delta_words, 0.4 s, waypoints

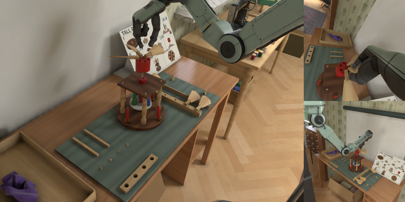R 14 473 957, 5 99 -12, -94 0 -33, 8, tips 20 36 148, 21 76 150, 8 51 88, -13 49 79. Base. Camera 821, 5 62 78, 100 -8 0

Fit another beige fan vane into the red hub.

R right 90 down 10 tipnear 5 cw 13 tipleft 1 open 1t500500500i499499500m500501502r500500500 B500500500
